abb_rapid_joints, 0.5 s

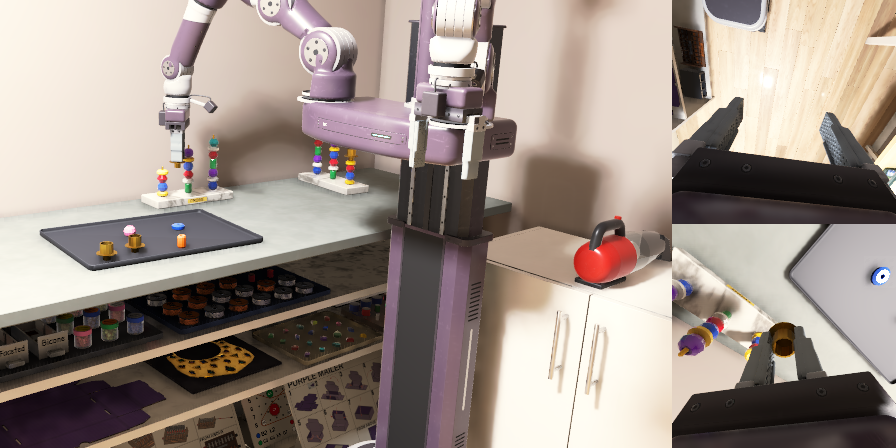R joints 73 53 4 96 0 28 -32, 186 -603 148, 0 1 -100, 65 76 0, 27. L joints 34 12 12 119 0 37 -34, 323 363 309, 0 0 -100, 0 100 0, 94. Torso joints 869. Base. Camera 1281 1111 534, -67 -69 -26, -72 69 5
T_ROB_R: MoveAbsJ [72.9,52.7,3.7,96.3,-0.3,27.5,-32.2], vmax, fine, tool0;
T_ROB_R: g_MoveTo 26.5;
T_ROB_L: MoveAbsJ [33.7,11.6,12.4,119.4,0.0,36.7,-33.8], vmax, fine, tool0;
T_ROB_L: g_MoveTo 94.0;
Set_torso [868.9];
Set_base [0.0,0.0,0.0];

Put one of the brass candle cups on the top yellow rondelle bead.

T_ROB_R: MoveAbsJ [73.2,53.7,3.2,94.7,-0.4,28.8,-36.0], vmax, fine, tool0;
T_ROB_R: g_MoveTo 0.2;
Set_base [0.2,0.1,0.0];
